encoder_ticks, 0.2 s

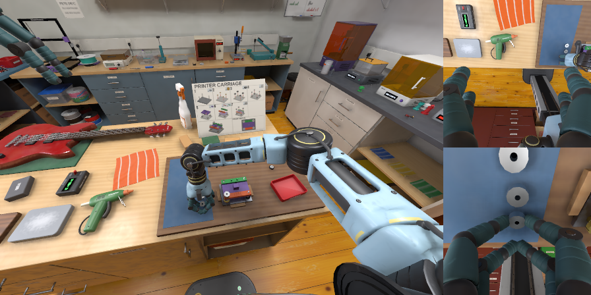R joints 81 11 -102 86 -81 81 -16, 373 17 901, -29 0 -96, -1 -100 1, 15, tips 18 -15 130, 19 15 131, -19 6 128, -19 -6 128. L joints 154 30 -139 60 -42 110 -75, 476 305 1351, 0 0 -100, 0 -100 0, 112, tips 19 66 131, 19 -66 131, -19 -66 131, -19 66 131. Torso joints 747. Base. Head -10 45. Camera 134 -13 1449, 69 -12 -71, -17 -98 0
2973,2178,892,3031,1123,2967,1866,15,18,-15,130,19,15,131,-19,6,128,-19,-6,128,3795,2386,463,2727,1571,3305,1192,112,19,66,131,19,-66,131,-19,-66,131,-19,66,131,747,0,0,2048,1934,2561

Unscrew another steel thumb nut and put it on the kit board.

2973,2181,893,3033,1123,2967,1864,0,18,-11,129,19,10,129,-19,2,126,-19,-3,126,3794,2385,463,2725,1571,3305,1191,112,19,66,131,19,-66,131,-19,-66,131,-19,66,131,747,0,0,2048,1934,2561
